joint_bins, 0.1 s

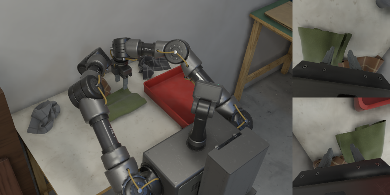R joints 125 -6 -135 59 -66 54 64, 626 -80 55, 0 0 -100, -100 2 0, 55. L joints 125 -1 -129 66 -68 47 63, 613 95 42, 0 0 -100, 100 -1 0, 43. Torso joints 454. Base. Camera -458 659 1212, 56 -46 -69, -61 -79 3

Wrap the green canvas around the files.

131 131 134 136 126 124 132 142 131 130 132 134 126 126 132 122 128 128 128 128
